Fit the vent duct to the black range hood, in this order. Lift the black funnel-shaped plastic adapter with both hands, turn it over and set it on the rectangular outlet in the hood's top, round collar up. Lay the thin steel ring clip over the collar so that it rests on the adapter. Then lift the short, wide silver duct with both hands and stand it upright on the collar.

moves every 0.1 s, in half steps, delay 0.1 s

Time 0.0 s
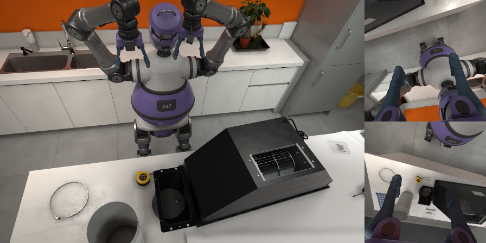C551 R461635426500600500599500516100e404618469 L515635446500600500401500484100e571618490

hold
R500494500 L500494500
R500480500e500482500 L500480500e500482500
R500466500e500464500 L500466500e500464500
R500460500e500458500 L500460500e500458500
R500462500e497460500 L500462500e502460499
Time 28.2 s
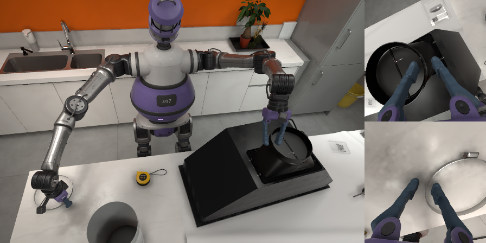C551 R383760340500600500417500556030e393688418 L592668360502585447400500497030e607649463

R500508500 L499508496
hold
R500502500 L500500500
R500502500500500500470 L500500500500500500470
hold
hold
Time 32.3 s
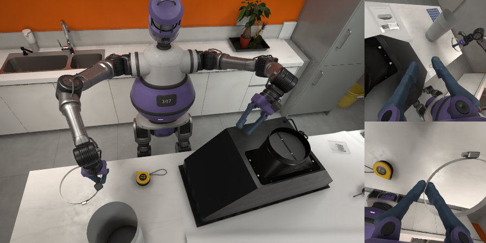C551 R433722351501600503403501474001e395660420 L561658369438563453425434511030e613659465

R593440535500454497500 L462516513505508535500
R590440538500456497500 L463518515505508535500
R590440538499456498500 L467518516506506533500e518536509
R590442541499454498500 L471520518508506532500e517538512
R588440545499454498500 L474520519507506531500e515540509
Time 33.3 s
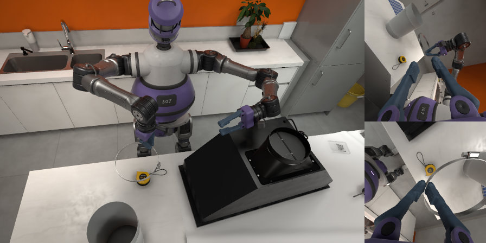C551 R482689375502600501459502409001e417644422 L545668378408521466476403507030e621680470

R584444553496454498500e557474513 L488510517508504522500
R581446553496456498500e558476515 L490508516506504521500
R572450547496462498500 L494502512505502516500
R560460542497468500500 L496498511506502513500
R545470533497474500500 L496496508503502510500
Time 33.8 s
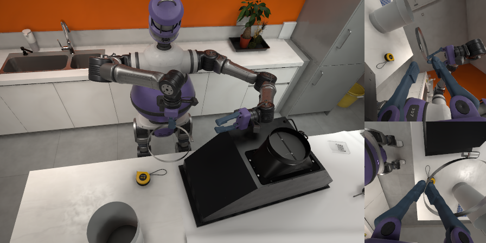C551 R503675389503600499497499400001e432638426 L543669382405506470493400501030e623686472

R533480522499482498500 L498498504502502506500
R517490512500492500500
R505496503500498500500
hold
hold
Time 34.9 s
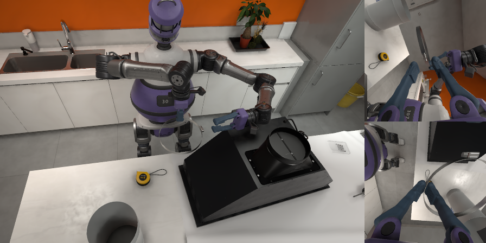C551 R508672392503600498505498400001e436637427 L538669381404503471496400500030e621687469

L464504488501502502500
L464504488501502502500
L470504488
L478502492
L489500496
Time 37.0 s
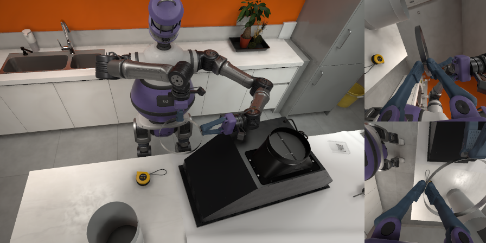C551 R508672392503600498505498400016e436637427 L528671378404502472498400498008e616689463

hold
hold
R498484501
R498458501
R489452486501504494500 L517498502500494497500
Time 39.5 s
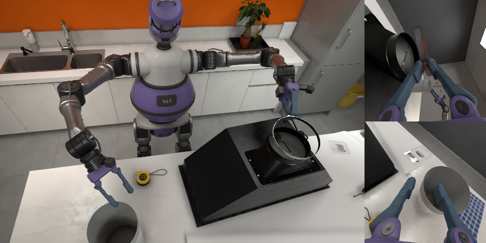C551 R461684316560556444432500427045e395668419 L612651381488516402497401484008e634671508

hold
hold
L499500498
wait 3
R503504497 L500514503
R505508496 L501530504
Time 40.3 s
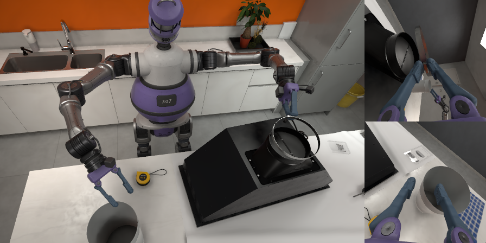C551 R461685316560556444432500427045e395668418 L611652380488516402497401484008e634671508

R505512496 L503536503497500500500
R506512495 L500534503
R508514494 L499534506497500500500
R509518492 L502534506496500501500
R511520491 L502530506491500502500
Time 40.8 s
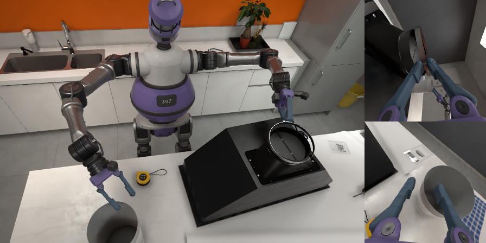C551 R463689314560556444432500427045e397670417 L612662382488513402497401487008e634676512

R510522490 L501530504488500502500
R508522491 L500530503487500503500
R509520492 L500530503486500501500
R509518492 L500532503488500502500
R509518492 L501532502491500502500
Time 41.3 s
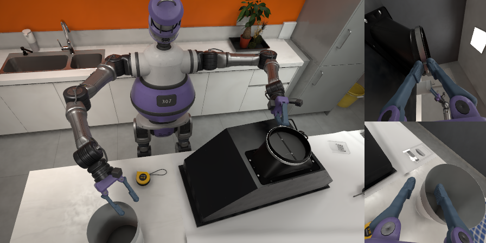C551 R466694312560556444432500427045e401673416 L612670383488501401499400499008e635680515

R508516494 L500528500
R505512493 L500522500
R502506496
hold
hold
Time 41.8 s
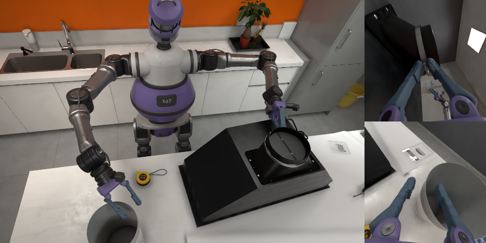C551 R467697310560556444432500427045e403674415 L612675383488499401500400501008e635682516

R500500500500500500460 L497502500500500500514
R500500500500500500460
R500500500500500500460
R500500500500500500476
hold
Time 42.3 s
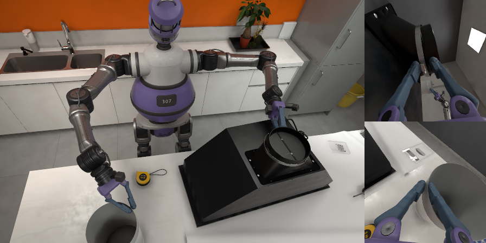C551 R468697310561556444432500427001e403674415 L612675383488499401500400501022e635682516

hold
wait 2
R514500514500494500500 L502500512
R531500529500490500500 L503500526
R546496545500484500500 L503500539
R558496556500480500500 L498500542500502503500
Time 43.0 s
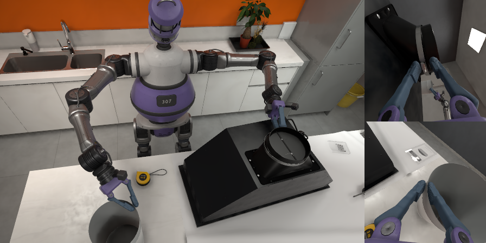C551 R472697314563556447436500423001e401674415 L612675386488500401499400501022e635683521

R561496559500480500500 L479502522503506507500
R559498557500480500500 L453502496509510514500
R558498556500478500500 L433504477512512518500
R558498556500478500500 L424506469516512520500
R559498557500478500500e506502501 L420508467518512522500e499474442
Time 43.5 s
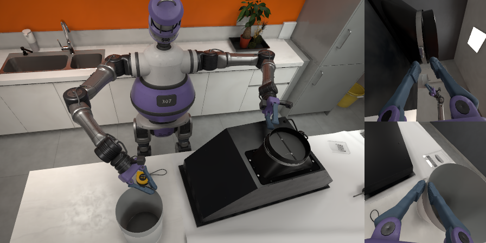C551 R488697330572557460452501413001e400674416 L601676387480505402511401493022e635682516

R557498554498480501500e509496498 L421506469519512523500
R545498543498484501500e509496498 L428504471519512521500
R532498530500488500539e509498498 L436508475518510516500
R518498519500492500500 L448504480513506513500
L459504484510504510500
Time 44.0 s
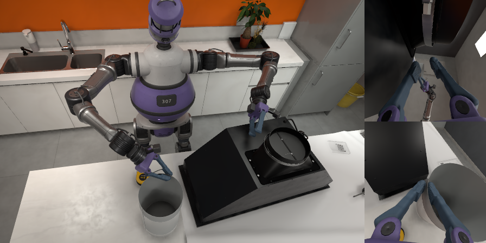C551 R500697342577557471465501406001e402674415 L581678379469517407528407474022e633675502

L466504486510504510500
L466502486510504510500
R493492501 L459502484512506511500
R485480504 L452504482514506511500
R472458510499500498500 L444506478516506513500
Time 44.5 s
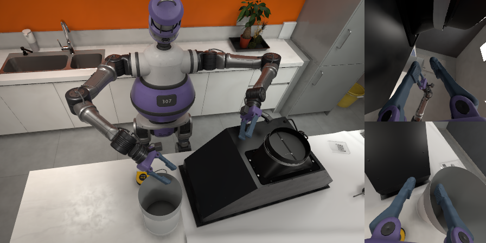C551 R499695342577557472466500406045e401673416 L570679375462523410535414463022e631671492

R457446517496500495500 L433506474520506515500
R436458526487506484500 L418506469526508520500
R421484530480510472495 L401508464530508522523
R417526518477516465500 L390510460534508524500
R423560500475524463500 L385510457537510524500e436478411
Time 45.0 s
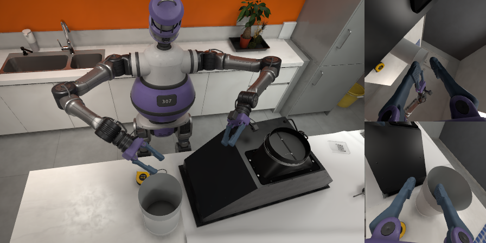C551 R484687348583541461460495409044e378678426 L548681366451536420546433442022e620665472

R440588487481530467500 L387510455536510522500
R458598483485532471500 L392508459535508521500
R481578489488526479500 L416508470528506516500
R496550495494520487500e514458489 L444506481519504511500
R499538496495518491500e516480487 L460502486515502509500
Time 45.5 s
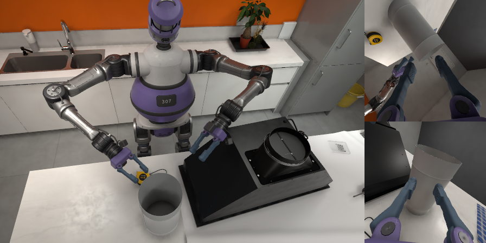C551 R472708346576512436436495423040e371681431 L520683356438548438550464421045e602665452

R497542497497518493500e517496486 L459502484513502507500
R499542496497518493500e523504484 L452504482513504507500
R517554505494528489500 L432508473522504511500e431516456
R538566518493542488500 L406506463530506515500
R544560526492544491500 L405506466530506515500
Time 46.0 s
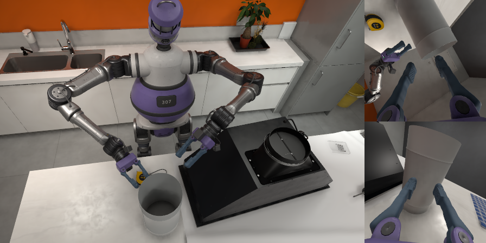C551 R474721346560502420420499440040e381683423 L504684349431552450550483415045e584668440

R540548530496536495500 L425510474524504511500
R528520521497522497500 L459502484512502506500
L486500496504500502500
hold
hold
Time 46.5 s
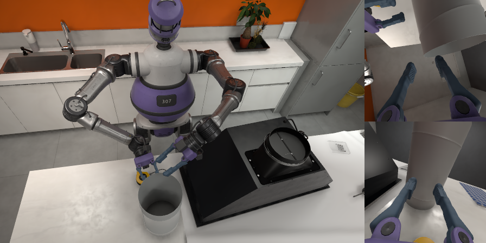C551 R481730352541498409409500459040e392689418 L491685345426554461547500412045e570670435

hold
R500500500
L503500500
L503500500
hold
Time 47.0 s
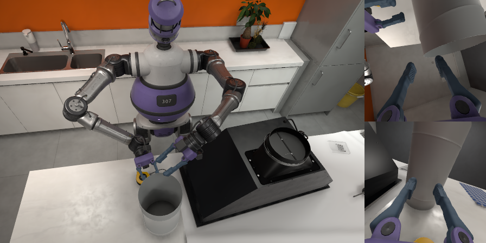C551 R481730352541498409409500459040e392689418 L491685345426554460548500412045e571670436

L500500500
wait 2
R503500487 L491512495
R504498476 L480524491
R505500471 L474530487
R505500471 L477530488
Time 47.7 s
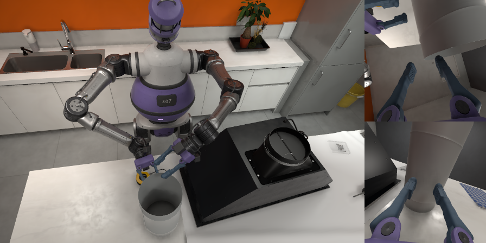C551 R482730347541498409409500459040e393690418 L488690343426554460547500412045e567672434

R506498472 L477528488
R507498474 L478528489
R504500476 L480522491
R502500483 L487516493
L492510496
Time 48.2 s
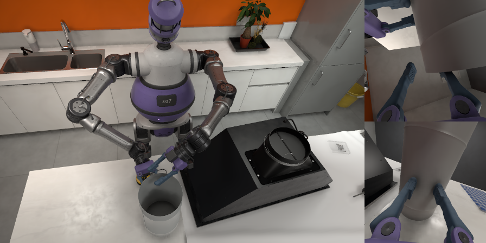C551 R483729341541498409409500459040e396690417 L482696340426554460547500412045e559676433

R503500497
hold
L500498500500500500460
L500498500500500500460
L500500500500500500460
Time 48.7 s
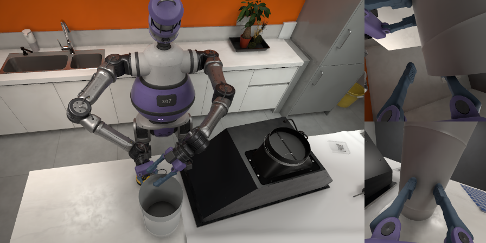C551 R483729340541498409409500459040e396690417 L482697340426554460548500412042e559676433

L500500500500500500460
L502500499500500500479
hold
L500500503
L500500503
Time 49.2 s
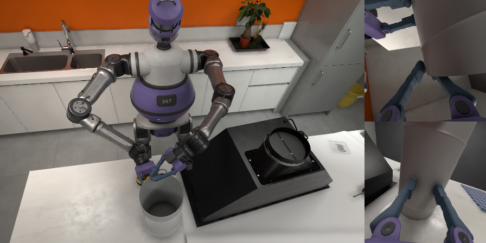C551 R483729341542498409409500458040e396690417 L482697340426554460547500412000e559676433

hold
hold
R510486500 L508486504500500500500
R521472501497500500500 L519472508499498498500
R534452504495498497500 L530452515497496497500
R542438507493496495500e519472492 L536438519495496497500
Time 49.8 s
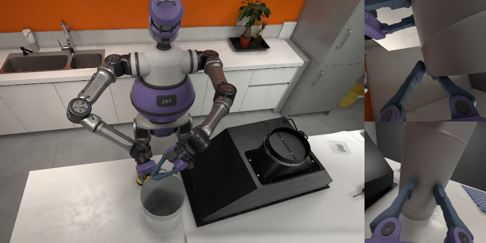C551 R486726341542497409409500458040e398688416 L485694341427555459548498412000e564673434

R550424511493496495500 L544424523493496495500
R558416512492496496500 L550416524493494495500
R563410511491494495500 L553410524493494495500e548438528
R564410512492494493500 L554410526493494495500e545442530
R561410512492494493500 L551410525492494496500
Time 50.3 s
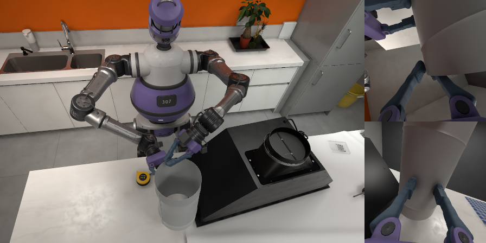C551 R501705344546489412412502453040e405679414 L498673346433555451552489415000e577659440

R561412512491492495500 L551412525492494496500
R561410512491492495500 L551412525492492496500
R561410512492492496500e538456500 L551410525492492496500
R560408513492492496500 L550410527490492498500
R560408513491490495500 L551410525490490498500
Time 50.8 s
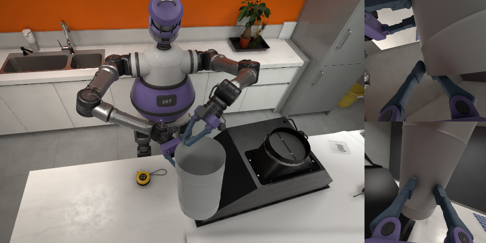C551 R518681348552481417415502447040e415669413 L513650352439554443557480420000e586648449

R560410513491490495500 L550412524493488498500
R560410513492490496500 L550412524493488498500
R561410515492488496500e540462509 L551412525490488498500
R562410517490486498500e542462510 L553412527489486499500
R563410518492484499500 L553412527492484499500
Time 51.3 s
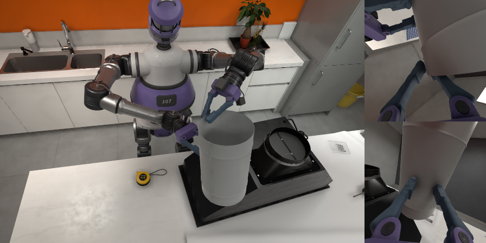C551 R534658352560473425422500438040e425660415 L527627358448551432565472429000e590638458

R563412521494482499500 L554414526493482501500
R564418522496480501500 L557418526494478502500
R570422526497476503500 L561422528494476502500
R576432531499472506500 L571430530497472505500
R583444536502470506500 L579440528499470508500e507470541
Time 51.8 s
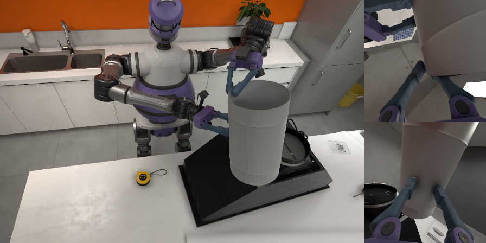C551 R552636358574471440436496423040e437653419 L544605364463547420577468445000e591629467

R590460538506470508500 L589454528503470507500
R592476541509470511500 L593468525506470508500
R584490537510476510500 L586482523508472509500
R572498532509480508500 L572492519506478508500
R554502523507486505500 L554496513505486506500
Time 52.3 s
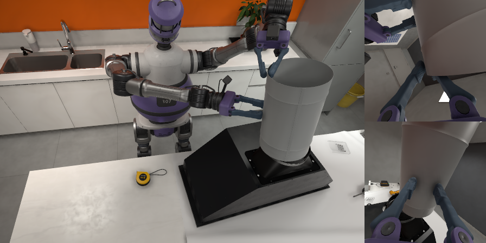C551 R576628368590482460459498409040e456653425 L569597371482550415591477467000e593625474

R538504515505492503500 L538498508504490505500
R519502508503496500500 L517496505
R505500503 L501494504
L494494502500500500500
hold
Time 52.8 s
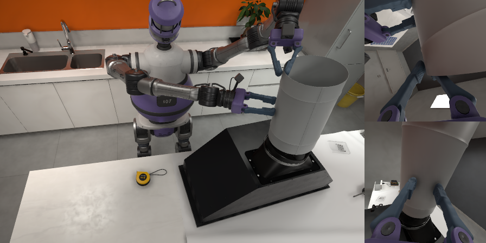C551 R583629371593485466465500406040e462655427 L576598372487552416594480472000e594625475

L494496502
hold
R500502500 L495496504
R503508500 L497504503
R503518500 L498514504
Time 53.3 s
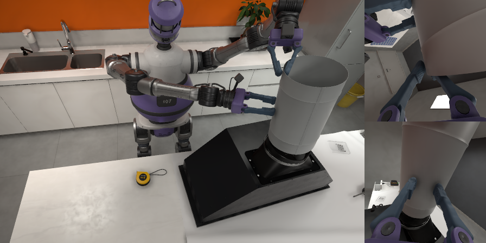C551 R583629372593484466465500406040e462655427 L576598372487553416594479473000e594625475

R504524502 L498520504
R506522501502500499500 L498520504
R506520501 L498518504
R506520501 L501516502
R509514498500502500500 L507510499501500502500
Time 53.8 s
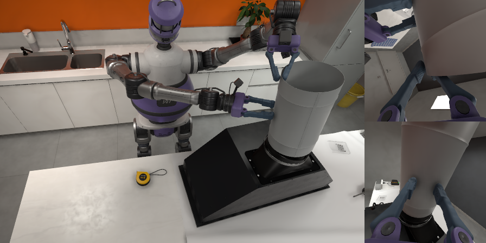C551 R584635372593484466466501406040e462659425 L577604373487552416594479473000e600629477

R510508497501502502500 L512502496503500503500
R504504499 L516496495502502506500
R497502500 L516494495502502509500
L512492496501500507500
R496500501 L509492495501500504500
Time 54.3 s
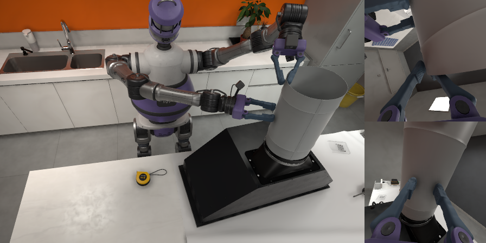C551 R585637372593485465465501406040e463660426 L582605371484554418595485471000e599629475

hold
R497500500
L501498502
L501498502497500500500
hold
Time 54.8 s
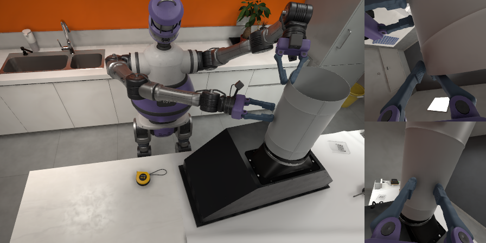C551 R585637372592485465465501406040e463659426 L583604371483554418595487471000e599629474

hold
L503498500496500495500
L504498502495500491500
L504498502494500489500
L503496503495500491500
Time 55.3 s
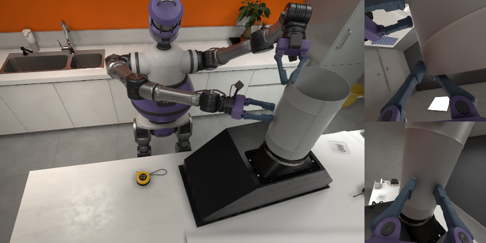C551 R585637372592485465465501406040e463659426 L583604371485553417595483472001e600630475

hold
hold
L498496501497500497500
hold
hold
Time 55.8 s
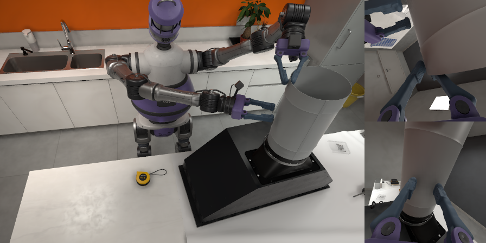C551 R585637372592485465465501406040e463659426 L584604371486553416594481472001e600630476

L510496500
L519496495499500498500
L523496494501500504500
L525496493502500506500
L524498491503500503500
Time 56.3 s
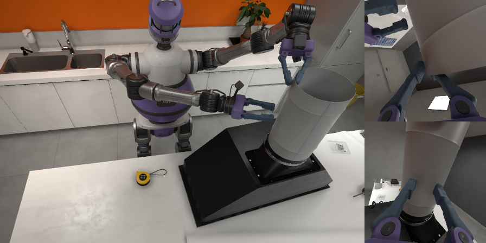C551 R585637372592485465465501406040e463659426 L588604370483553417595486472001e599630473

L519500492503500503500
L513506497501498502500
L507512499500498500500
L504518502500500500500
L501518502500500500500
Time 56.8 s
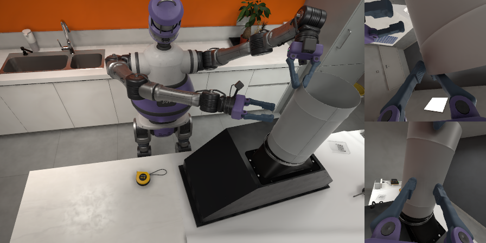C551 R585637372592485465465501406040e463659426 L592607368480554418596492472001e600632472

L501514502500500500500
L498510501
L497502503499500498500
hold
L500496503499500498500
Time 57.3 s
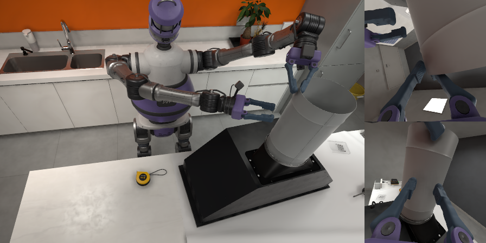C551 R585637372592485465465501406040e463659426 L592610368479554419596494472001e602634473

hold
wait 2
L498496501
L497494503
hold
hold
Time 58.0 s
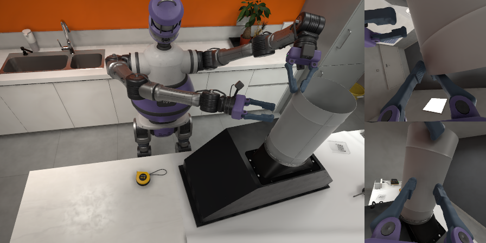C551 R585637372592485465465501406040e463659426 L592610368479555419596494472001e602633473

hold
L498498501500500500500
L498502501501500504539
L498502501501500504500
hold
hold
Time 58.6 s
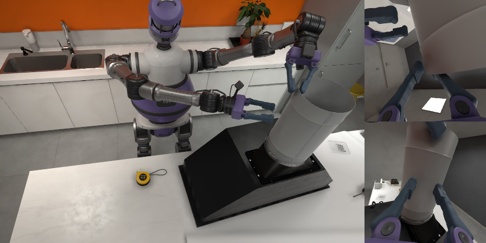C551 R585637372592485465465501406040e463659426 L591610368478554419596497471035e602634473

hold
hold
R498500501 L501500502
R490500503 L502486506
R479502506 L503468513
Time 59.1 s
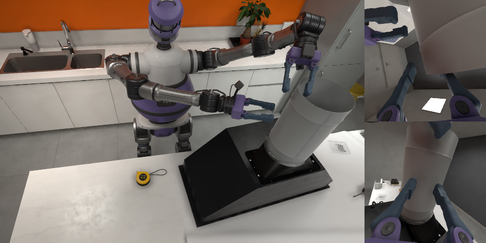C551 R585637372592485465465501406040e461659425 L592610369478555419596496472045e601633473

R461502509 L503454526
R446506516 L506448539
R437508520 L507456551
R434508520 L505472557
R435508519 L506486565e537498552
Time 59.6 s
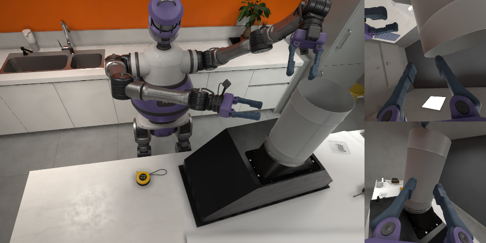C551 R571638376592485465464501407040e442654419 L593598379478554419596496471045e600628477

R437508517 L504496566e542504556
R447506517 L502498557e535506544
R462504513 L501498543
R481504505 L500500523
hold
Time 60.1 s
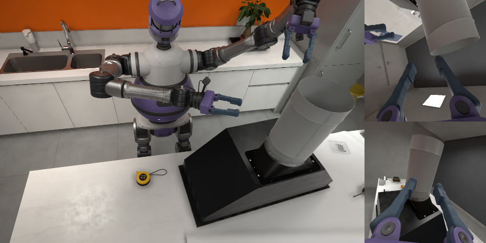C551 R557640380592485465464501407040e428652418 L594597393478554419596496472045e608630488

R502500499
hold
hold
hold
hold
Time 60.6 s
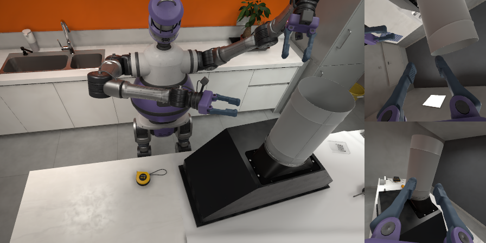C551 R557640380592485465465501406040e428652418 L594597394478555419596496472045e608630488

hold
hold
hold
hold
hold
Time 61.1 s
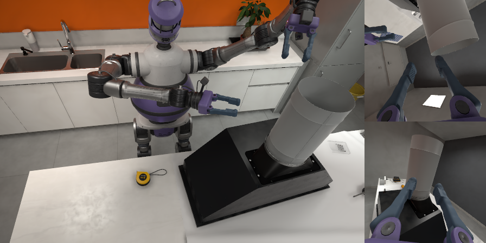C551 R557640380592485465465501406040e428652418 L594597394478555419596496472045e608630488

hold
hold
hold
hold
hold
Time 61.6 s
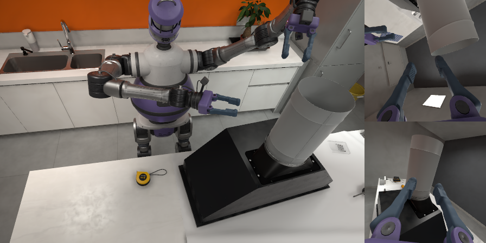C551 R557640380592485465465501406040e428652418 L594597394478555419596496472045e608630488

done
